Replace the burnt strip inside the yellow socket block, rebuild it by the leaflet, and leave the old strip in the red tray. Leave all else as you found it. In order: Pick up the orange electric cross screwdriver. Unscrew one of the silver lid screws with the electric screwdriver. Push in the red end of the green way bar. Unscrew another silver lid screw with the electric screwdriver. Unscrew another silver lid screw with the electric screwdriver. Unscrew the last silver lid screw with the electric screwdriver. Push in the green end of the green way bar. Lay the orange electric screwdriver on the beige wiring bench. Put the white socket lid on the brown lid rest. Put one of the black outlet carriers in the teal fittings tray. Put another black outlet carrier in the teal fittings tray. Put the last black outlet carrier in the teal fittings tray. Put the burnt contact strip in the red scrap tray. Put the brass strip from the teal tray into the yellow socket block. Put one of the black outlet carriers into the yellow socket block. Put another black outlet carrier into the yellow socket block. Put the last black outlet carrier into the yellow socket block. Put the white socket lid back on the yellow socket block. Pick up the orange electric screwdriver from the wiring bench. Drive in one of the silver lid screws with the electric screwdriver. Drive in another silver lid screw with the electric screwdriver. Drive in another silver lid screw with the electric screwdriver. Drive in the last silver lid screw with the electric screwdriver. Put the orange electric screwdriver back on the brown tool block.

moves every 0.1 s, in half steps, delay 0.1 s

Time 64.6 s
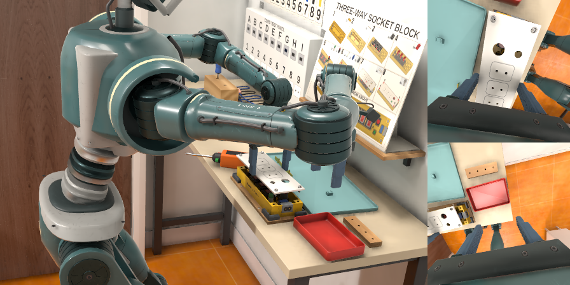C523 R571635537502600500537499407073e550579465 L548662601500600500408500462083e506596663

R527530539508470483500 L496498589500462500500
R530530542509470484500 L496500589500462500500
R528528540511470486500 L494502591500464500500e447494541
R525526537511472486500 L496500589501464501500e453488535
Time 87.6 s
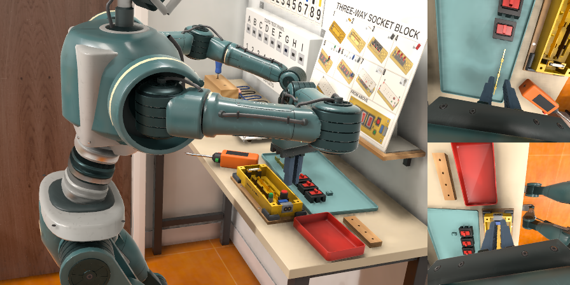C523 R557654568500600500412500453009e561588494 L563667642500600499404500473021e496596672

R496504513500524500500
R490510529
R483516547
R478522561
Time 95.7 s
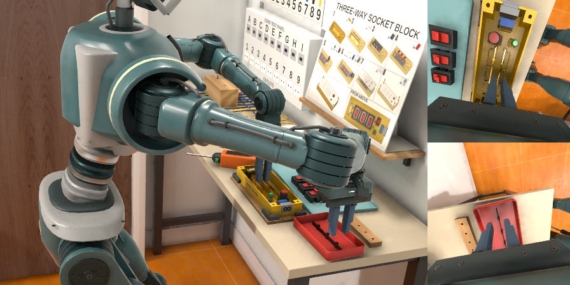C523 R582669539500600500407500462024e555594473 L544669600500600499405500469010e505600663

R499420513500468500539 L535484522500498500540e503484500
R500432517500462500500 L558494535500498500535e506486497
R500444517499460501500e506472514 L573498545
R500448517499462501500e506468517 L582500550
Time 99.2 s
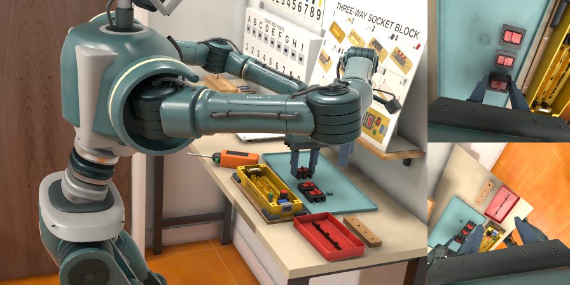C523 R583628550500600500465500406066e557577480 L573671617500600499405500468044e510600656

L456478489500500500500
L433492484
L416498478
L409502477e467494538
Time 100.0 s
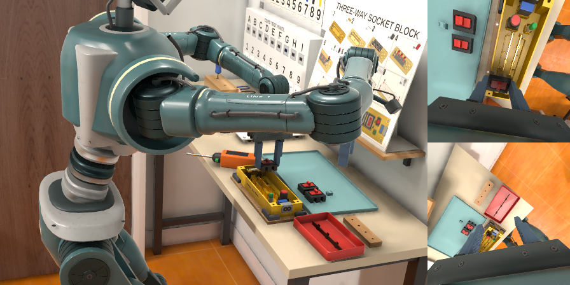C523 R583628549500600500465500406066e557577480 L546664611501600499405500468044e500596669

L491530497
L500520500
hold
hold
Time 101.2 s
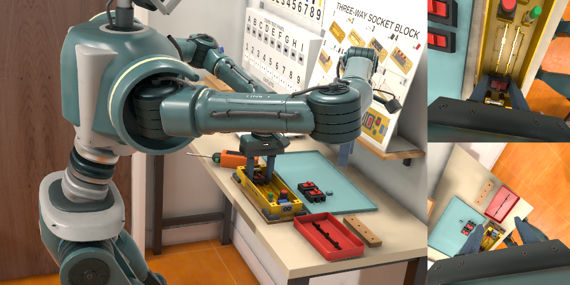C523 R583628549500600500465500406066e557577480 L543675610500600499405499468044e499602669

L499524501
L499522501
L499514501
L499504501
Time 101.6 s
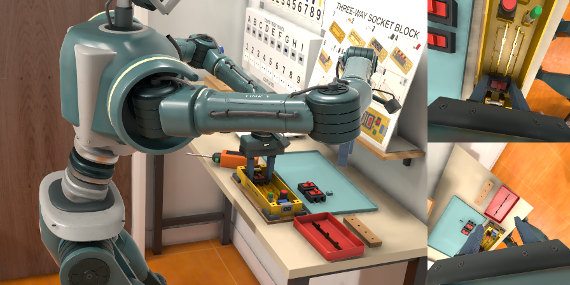C523 R582628549500600500465500406066e557577480 L543675610500600499405500468044e499602669

L499498501
L499492501
hold
hold
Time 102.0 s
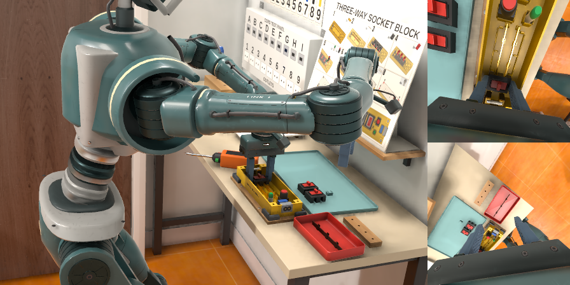C523 R583629549500600500465500406066e557577479 L543674610500600499405500468044e499602669

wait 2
L499500501
L499502501500500500510
L499502501500500500508
hold
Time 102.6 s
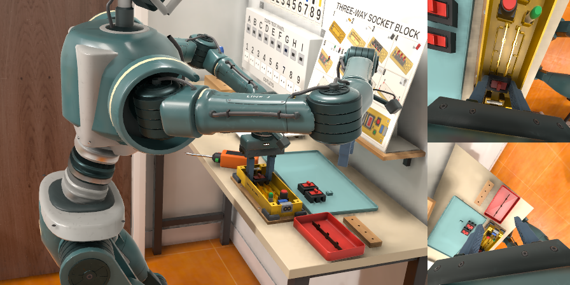C523 R583628549500600500465500406066e557577480 L543674610500600499405500468044e499602669

hold
L501496499
L500482500
L500464500
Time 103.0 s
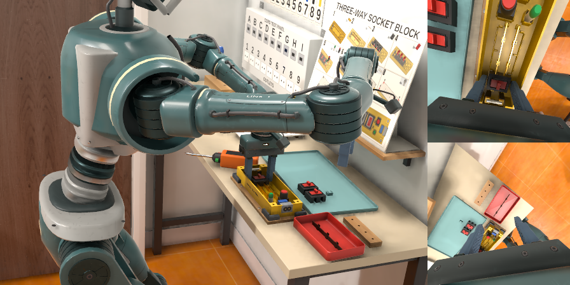C523 R583628550500600500465500406066e557577480 L543674610500600499405500468052e499602669

L503456500e503472503
L510456498500500500505
L525470496
L547486494
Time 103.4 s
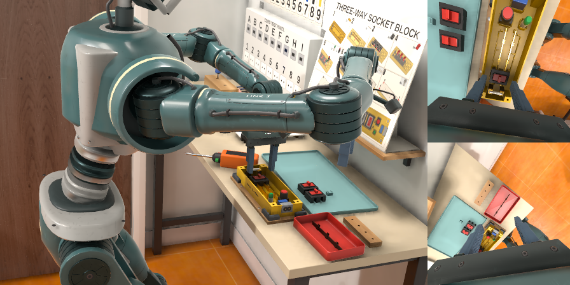C523 R583628550500600500465500406066e557577480 L544666610500600499405500468054e499597670

L569496494
L587500492
L595500490
L590500489
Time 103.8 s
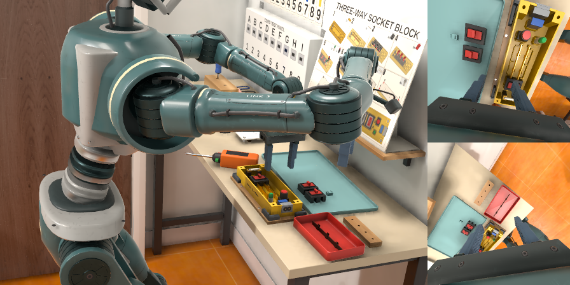C523 R583628550500600500465500406066e557577480 L558664608500600499405500468057e506597662

L573500492500498500500
L554502496
L531512499e516498474
L514520500e507502487
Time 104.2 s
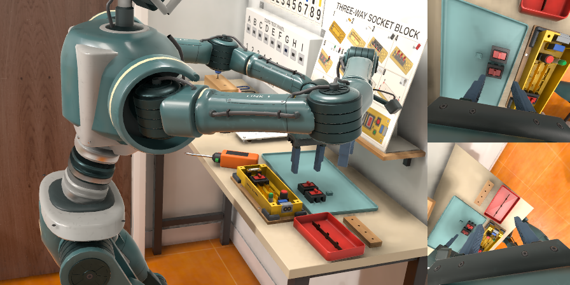C523 R583628549500600500465500406066e557577480 L574664607499600499406499467057e514598650

L506514500
hold
hold
hold
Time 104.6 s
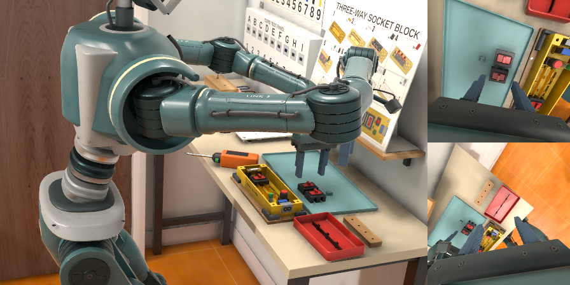C523 R583628550500600500465500406066e557577480 L576667606499600499406499467057e515599648

L500512500501500499496
L500524500
L500536500500502500500
L500538500
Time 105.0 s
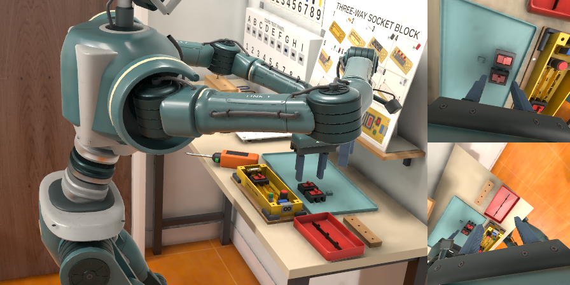C523 R583628550500600500465500406066e557577480 L576670606500600499406500467053e515600648

L500532500
L500524500
hold
L501504501
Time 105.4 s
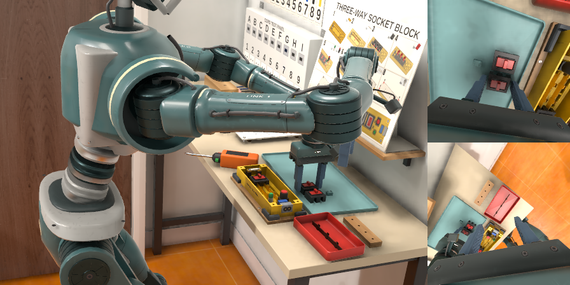C523 R583628550500600500465500406066e557577480 L576677606500600499405500468053e515604646

L501500501500500500479
hold
hold
hold
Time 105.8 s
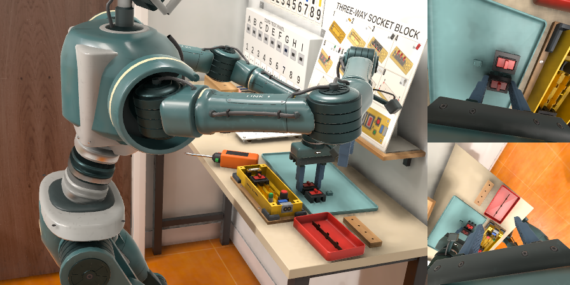C523 R583628550500600500465500406066e557577480 L576677606500600499405500468044e515604646

hold
hold
L499480501
L499460501
L499446499
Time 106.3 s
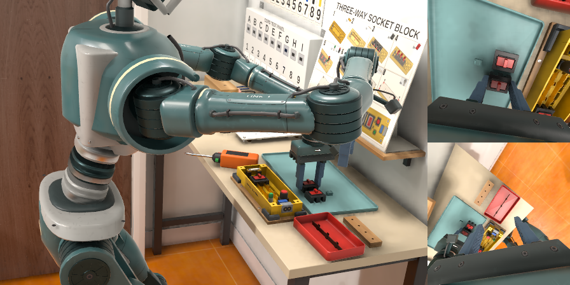C523 R583628550500600500465500406066e557577480 L576675607500600499405500468044e515603647

L493446496
L477458495
L456476491e484482532
L433490486e480484539
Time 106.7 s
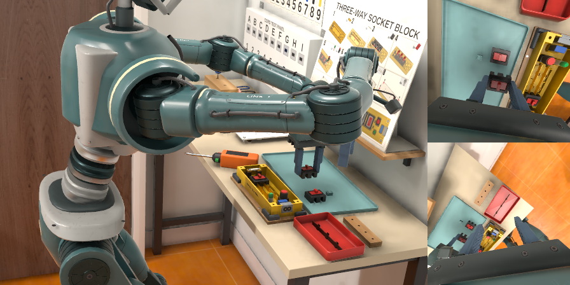C523 R583628549500600500465500406066e557577480 L573664606500600499405500468044e514598650

L417500483
L410502481
L416500481
L433508486
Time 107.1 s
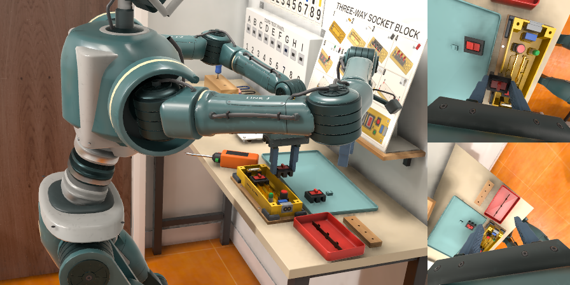C523 R583628550500600500465500406066e557577480 L555663602501600499405500468044e508596659

L454516490
L477526495
L491530497
L499520499
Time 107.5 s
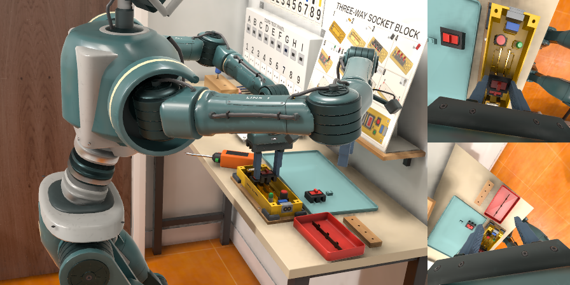C523 R583628550500600500465500406066e557577480 L546667601500600499405500468044e506598663

hold
hold
L500506500
L500512503
L500516503
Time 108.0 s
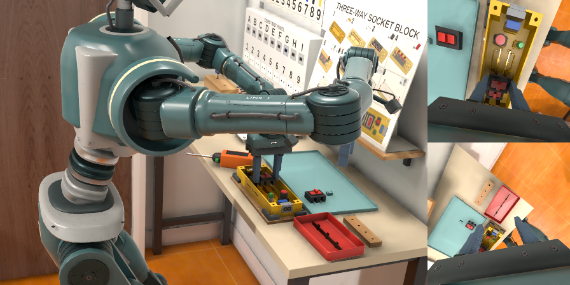C523 R583628550500600500465500406066e557577480 L546669600500600499405500468044e505600662

L500520500
L499524499
L500524500
L501522501
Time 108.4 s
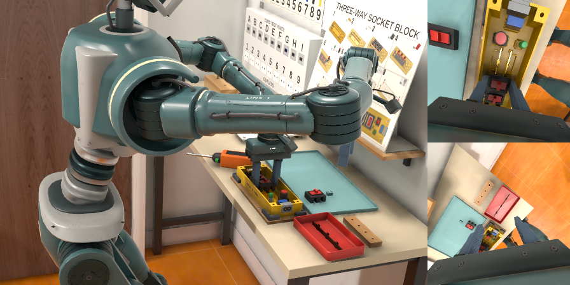C523 R583628550500600500465500406066e557577480 L546674601500600499405500468044e505602662

L500522503
L499524501
hold
L499512501
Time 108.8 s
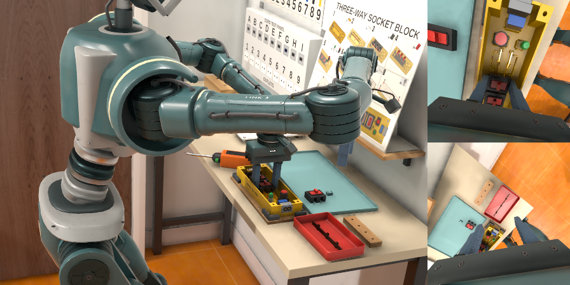C523 R582628549500600500465500406066e557577480 L546675600500600499405500468044e505603662

L499502501e500494500
L499496501e501492499
L499492501e501494499
Le500492503
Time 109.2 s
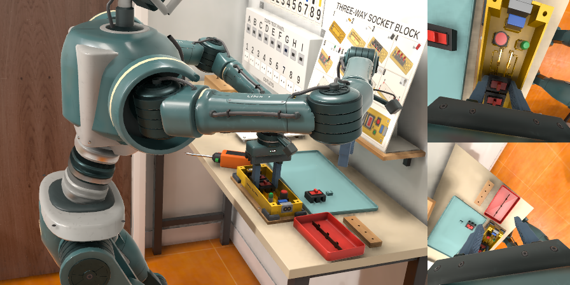C523 R583628549500600500465500406066e557577480 L546675600500600499405500468044e505602662

hold
hold
hold
L499498501
L500502503500500500510
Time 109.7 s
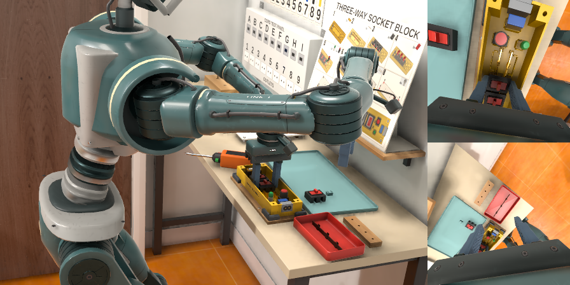C523 R583628549500600500465500406066e557577480 L546674600500600499405500468044e505602662

L500502503500500500508
hold
hold
L499498499
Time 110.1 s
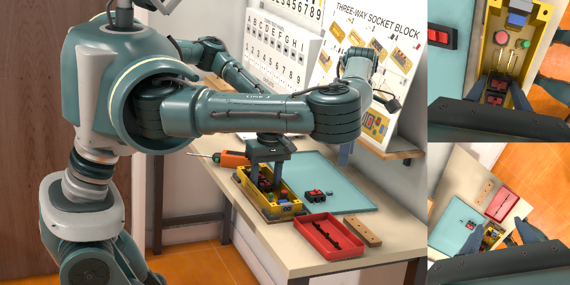C523 R583628550500600500465500406066e557577480 L546674601500600499405500468052e505602662

L499482499
L501464499
L504454498
L508456500501500501505
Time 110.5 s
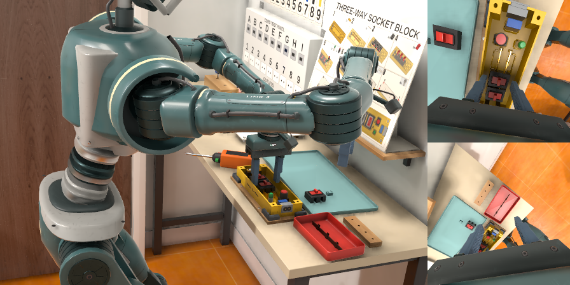C523 R583628550500600500465500406066e557577480 L547669601501600499405500468052e505600662

L525470496
L546486492
L569496491
L587500489
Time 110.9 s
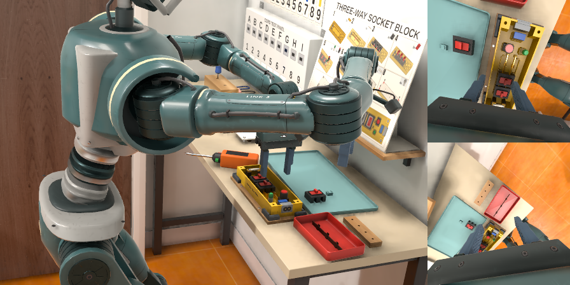C523 R583628550500600500465500406066e557577480 L554664599500600500405500468057e508597660

L594500487
L590500486
L573500489
L554504493
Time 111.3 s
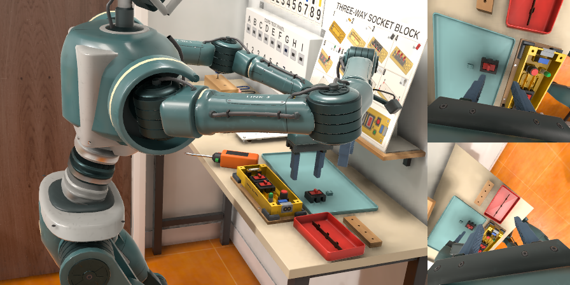C523 R583628550500600500465500406066e557577480 L571664597499600499405499468057e516598646

L532512498500500497500e509502473
L516520498e505500486
L506516500e503502494
Le500502500
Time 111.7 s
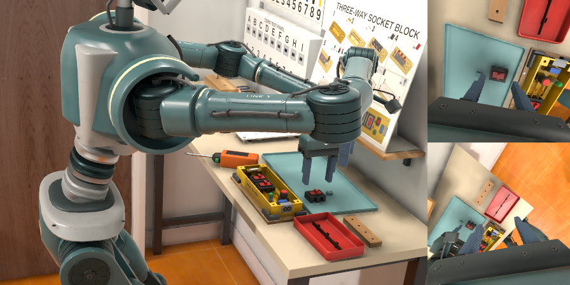C523 R583629550500600500465500406066e557577480 L579667596500600499405499468057e519599639

L500498500
hold
hold
hold
L500512500500500500496
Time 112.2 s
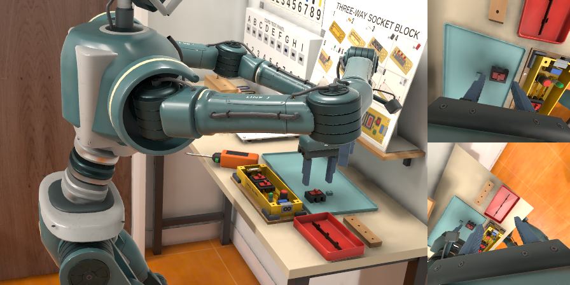C523 R583628550500600500465500406066e557577480 L579667596500600499405500468057e519599639

L500524500
L500534500
L500538500
L500534500
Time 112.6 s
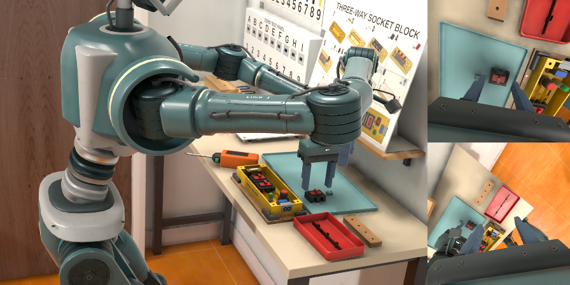C523 R583628550500600500465500406066e557577480 L579671596500600499405500468057e519601638

L500524500
L500514500
hold
hold
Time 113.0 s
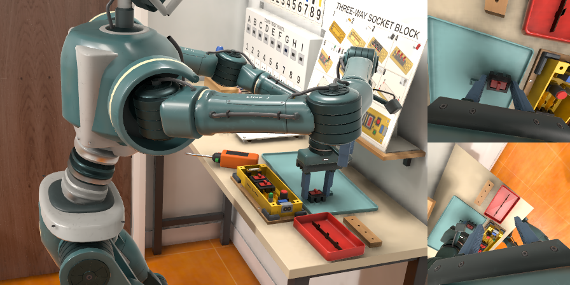C523 R583628550500600500465500406066e557577480 L579677596500600499405500468053e519604637

L500498500500498500479
hold
L500500500500500500500
hold
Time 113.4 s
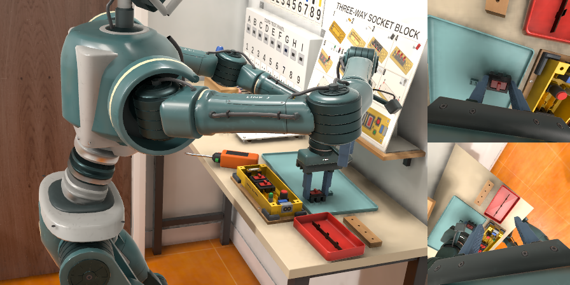C523 R583628550500600500465500406066e557577480 L579677596500600499406500467044e519604637

hold
hold
L500480500
L500460500
L499446501
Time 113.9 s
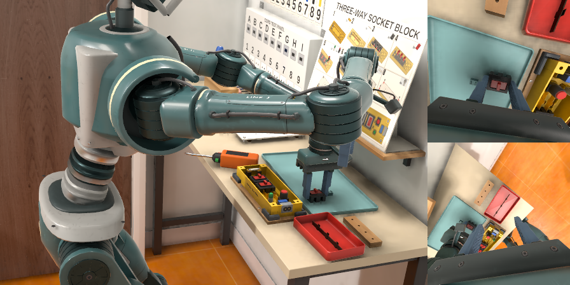C523 R583629550500600500465500406066e557577480 L579675596500600499405500467044e519604637

L493446499
L476458496
L456476491
L436490489e481488543
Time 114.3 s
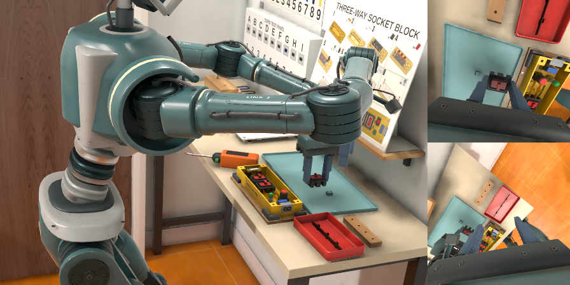C523 R583628549500600500465500406066e557577480 L577665595500600499405500467044e518599641

L418498485e477490547
L412502486e476494546
L416504487
L433508489
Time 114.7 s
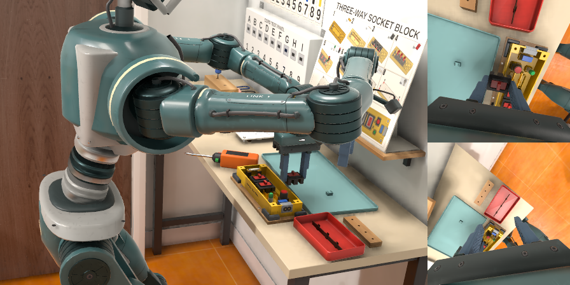C523 R583629550500600500465500406066e557577480 L560663593501600499405501467044e514597651

L455516493
L476526496
L491530497
L499520499
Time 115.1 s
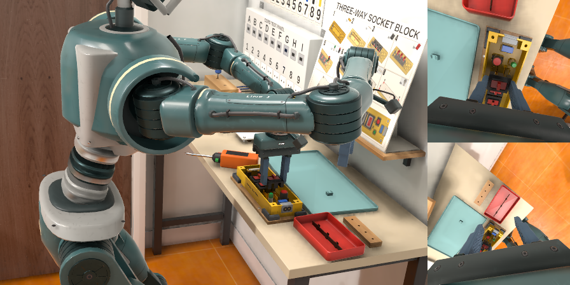C523 R583628550500600500465500406066e557577480 L550665591500600499406500467044e511599655

hold
hold
hold
L500504500500502500500
L500510500
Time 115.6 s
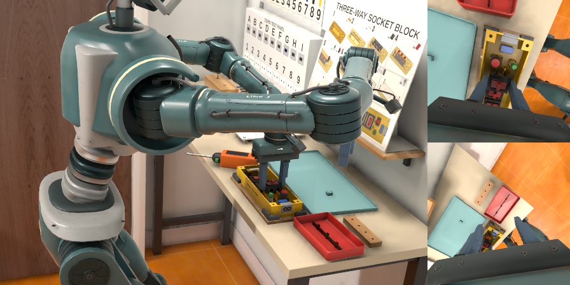C523 R583628550500600500465500406066e557577480 L550669591500600499406500467044e511600654

L500516500
L500520500
L500522500
L500524500
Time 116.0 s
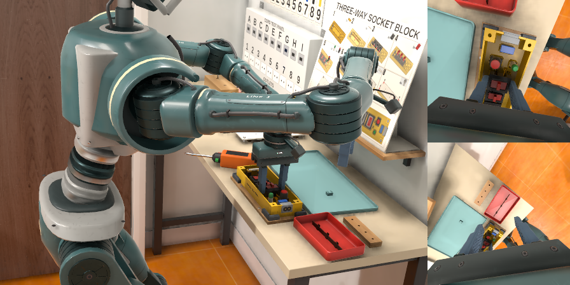C523 R583628550500600500465500406066e557577480 L550672591500600499405500468044e511602654

L500522500
L500522500
L499522501
hold
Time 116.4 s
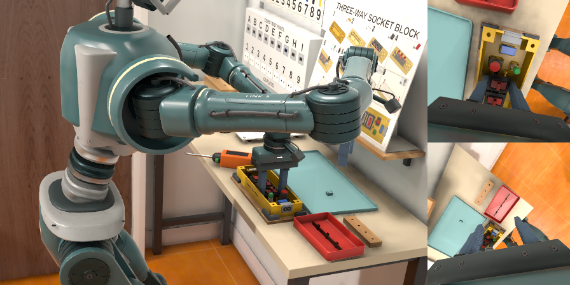C523 R582628550500600500465500406066e557577480 L550674591500600499405500468044e511603654

L499512501
L499502501
L499496501
L499492501
